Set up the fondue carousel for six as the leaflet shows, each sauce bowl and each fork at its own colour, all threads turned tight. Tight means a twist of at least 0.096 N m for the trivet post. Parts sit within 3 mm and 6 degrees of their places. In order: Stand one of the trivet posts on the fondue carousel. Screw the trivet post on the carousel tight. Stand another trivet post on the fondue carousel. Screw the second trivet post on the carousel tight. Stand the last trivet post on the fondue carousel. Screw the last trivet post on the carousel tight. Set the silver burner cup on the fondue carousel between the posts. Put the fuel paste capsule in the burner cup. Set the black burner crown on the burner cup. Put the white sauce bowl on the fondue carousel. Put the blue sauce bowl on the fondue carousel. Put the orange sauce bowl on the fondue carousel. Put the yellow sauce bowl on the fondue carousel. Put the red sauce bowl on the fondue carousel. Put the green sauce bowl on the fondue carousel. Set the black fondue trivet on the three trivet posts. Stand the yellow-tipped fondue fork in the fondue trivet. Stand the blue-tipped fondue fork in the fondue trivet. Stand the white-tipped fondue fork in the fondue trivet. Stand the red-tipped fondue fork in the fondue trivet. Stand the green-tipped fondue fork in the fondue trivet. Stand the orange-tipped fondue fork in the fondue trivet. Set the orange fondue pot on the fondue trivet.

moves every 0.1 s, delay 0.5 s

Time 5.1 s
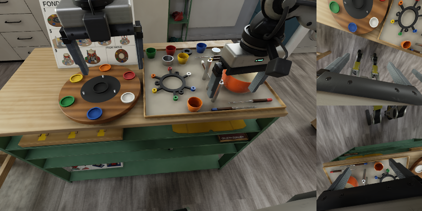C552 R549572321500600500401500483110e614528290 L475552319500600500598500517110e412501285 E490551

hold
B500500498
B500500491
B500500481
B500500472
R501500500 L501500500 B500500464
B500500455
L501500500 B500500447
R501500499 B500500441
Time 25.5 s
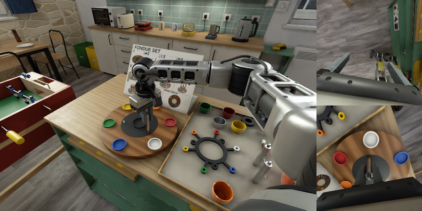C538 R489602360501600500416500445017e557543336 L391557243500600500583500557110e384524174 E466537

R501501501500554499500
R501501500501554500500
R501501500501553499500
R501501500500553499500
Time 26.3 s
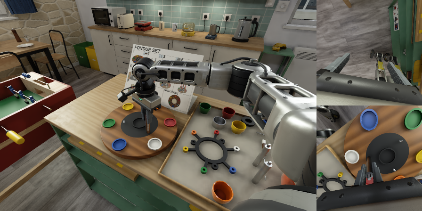C538 R489602360500600500447500585017e557544335 L391557243500600500583500557110e384524174 E466537

R501501499500553499500
R501501499500553499500
R501501499500553499500
R501501499500553499500
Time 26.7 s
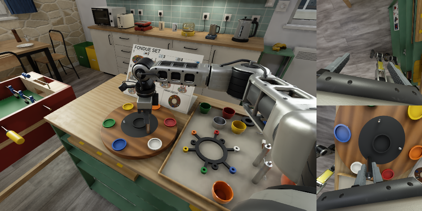C538 R489603360500600500523500597017e557545335 L391557243500600500582500557110e384524174 E466537

R501501499500554499500
R501501499500554499500
R501501499500553499500
R501501499500553499500
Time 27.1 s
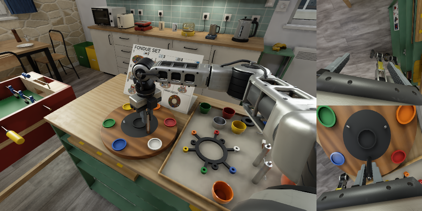C538 R489603360500600500591500542017e557546335 L391557243500600500583500557110e384524174 E466537

R500501499500553499500
R500501499500553499500
R500502499500553500500e499501500
R500502499500553500500
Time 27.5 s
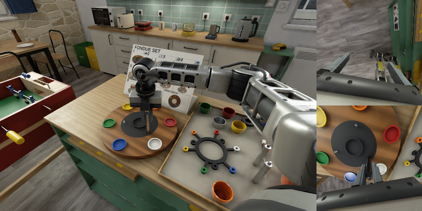C538 R489603360500600500597500474017e557547335 L391557243500600500582500557110e384524174 E466537

R500502500500550500510
R500502500500532500500
hold
hold
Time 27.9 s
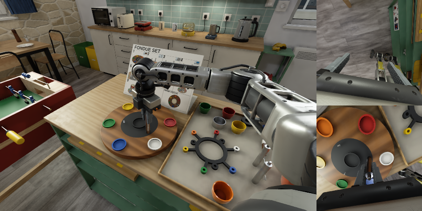C538 R489603360500600500540500408017e557548335 L391557243500600500582500557110e384524174 E466537

R500499500500496500500
R500499500500477500500
R500500500500456500500
R500500500500447500500
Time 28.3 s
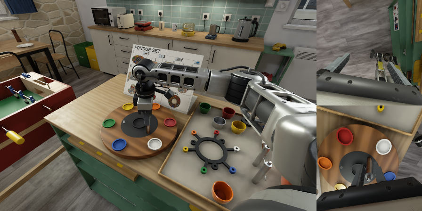C538 R490603360501600500493500400027e557549334 L391558243500600500583500557110e384524174 E466537

R500500500499445500500
R500500500499445500500
R500500500500445500500
R500500500500445500500
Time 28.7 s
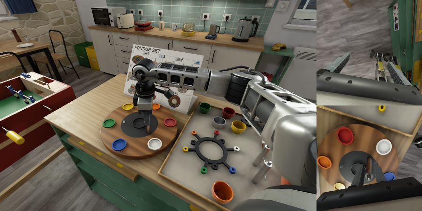C538 R490603360500600500526500404027e557549334 L391558243500600500582500557110e384524174 E466537

R500500500500445500500
R500500500500445500500
R500500500500445500500
R500500500500445500500
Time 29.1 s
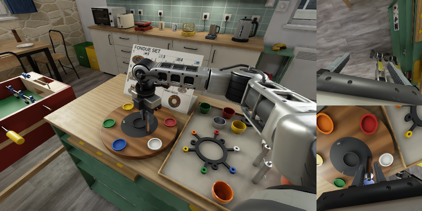C538 R490603360501600499583499444027e557548335 L391558243500600500582500557110e384524174 E466537

R500500500499445500500e501493501
R500500500499445500500
R500500500500445500500
R500500500500445500500
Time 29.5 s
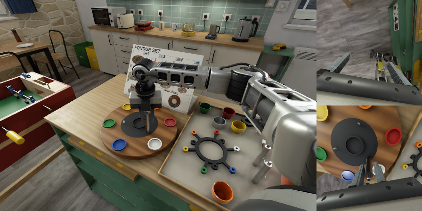C538 R490603360501600500597499523027e557547335 L391558243500600500582500557110e384524174 E466537

R500499500500445500500
R500500500499445500500
R500500500499445500500
R500500500499445500500
